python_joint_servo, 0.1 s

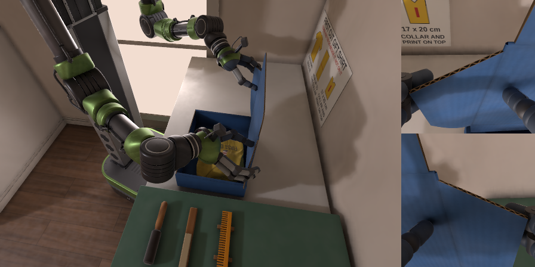R joints 18 19 80 74 -88 23, 714 -221 252, 84 41 -35, 44 -90 0, 69, tips 0 -43 145, 12 42 146, -12 46 146. L joints -17 -4 115 20 -49 92, 612 90 251, 82 17 -55, 21 -98 0, 68, tips 0 42 145, 12 -41 146, -12 -45 147. Torso joints 719. Base. Camera 773 -562 730, -33 56 -76, 87 49 -2
right.servo_j([0.315, 0.324, 1.395, 1.295, -1.541, 0.395])
right.gripper.move(0.069)
right.move_thumb(0.000, -0.043, 0.145)
right.move_index(0.012, 0.042, 0.146)
right.move_middle(-0.012, 0.046, 0.146)
left.servo_j([-0.290, -0.063, 2.008, 0.350, -0.852, 1.610])
left.gripper.move(0.068)
left.move_thumb(0.000, 0.042, 0.145)
left.move_index(0.012, -0.041, 0.146)
left.move_middle(-0.012, -0.045, 0.147)
torso.move(0.719)
base.move(0.000, 0.000, 0.000)

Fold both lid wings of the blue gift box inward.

right.servo_j([0.289, 0.254, 1.488, 1.278, -1.430, 0.447])
right.gripper.move(0.067)
right.move_index(0.012, 0.041, 0.146)
right.move_middle(-0.012, 0.040, 0.146)
left.servo_j([-0.361, -0.054, 2.000, 0.151, -0.815, 1.813])
left.move_thumb(0.000, 0.043, 0.145)
left.move_index(0.012, -0.041, 0.147)
left.move_middle(-0.012, -0.041, 0.147)
